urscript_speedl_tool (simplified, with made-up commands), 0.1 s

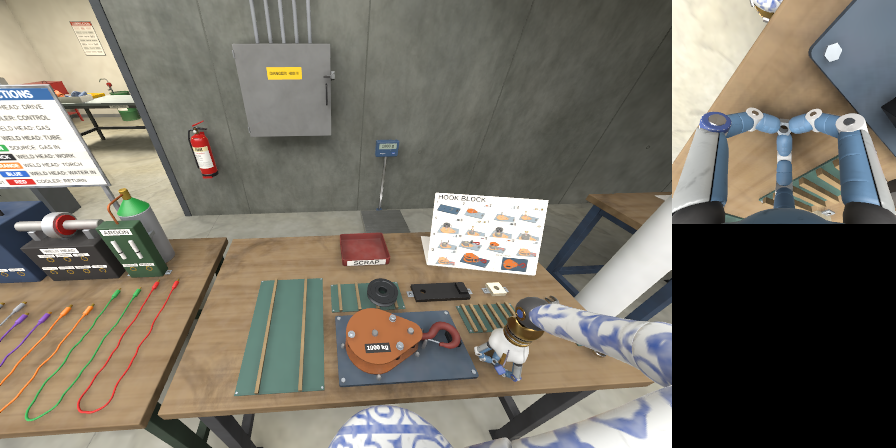R 461 755 331, 0 100 1, -28 0 96, 12, tips 0 -13 130, 11 9 132, -13 8 132. Base. Camera 745, 0 60 80, 100 0 0

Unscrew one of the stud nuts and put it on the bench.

speedl(in_tool([0.004, -0.002, -0.008, 0.00, 0.00, 0.00]), a=5)
rq_move(240)
set_thumb([0.000, -0.020, 0.005])
set_index([0.030, 0.010, 0.015])
set_middle([-0.045, 0.025, 0.030])
set_base([0.000, 0.000, 0.00])
